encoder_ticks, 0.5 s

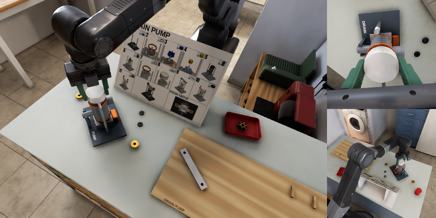R joints 11 54 49 0 77 -65, 698 -192 175, 0 0 -100, -81 59 0, 57. Torso joints 539. Base. Camera 962 153 646, -55 -22 -80, -48 88 9
2175,2668,2601,2047,2921,1312,57,539,0,0,2048

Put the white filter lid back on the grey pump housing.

2176,2677,2605,2050,2911,1309,51,539,0,0,2048
